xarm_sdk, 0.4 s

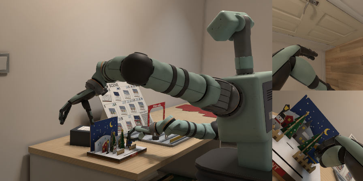R 555 -49 47, 51 2 -86, 86 4 51, 0, tips 17 53 95, 18 62 105, 3 62 106. L 478 432 232, -23 29 -93, -73 -68 -3, 81, tips 13 10 103, 18 -89 104, 3 -90 105. Base. Camera -348 1404 508, 52 -84 -13, -85 -53 4
right.set_servo_cartesian([555.2, -48.9, 47.1, 149.5, 0.3, 92.4])
right.set_gripper_position(0)
right.move_thumb(16.6, 52.9, 95.0)
right.move_index(18.2, 62.3, 105.3)
right.move_middle(2.7, 62.1, 106.0)
left.set_servo_cartesian([478.0, 431.9, 232.1, -178.1, 21.7, -46.3])
left.set_gripper_position(850)
left.move_thumb(12.9, 10.4, 103.1)
left.move_index(18.2, -89.1, 104.3)
left.move_middle(3.4, -89.6, 105.5)
base.move(0.0, 0.0, 0.0)

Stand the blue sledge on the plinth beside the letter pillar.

right.set_servo_cartesian([555.6, -48.6, 41.4, 149.5, 0.3, 92.5])
right.move_thumb(16.6, 54.3, 94.1)
right.move_index(18.0, 61.2, 104.9)
right.move_middle(2.7, 61.6, 105.9)
left.set_servo_cartesian([478.0, 431.7, 232.2, -178.1, 21.7, -46.3])
left.move_thumb(12.9, 10.7, 103.1)
left.move_index(18.2, -89.3, 104.3)
left.move_middle(3.4, -89.8, 105.4)
base.move(0.0, 0.1, 0.0)
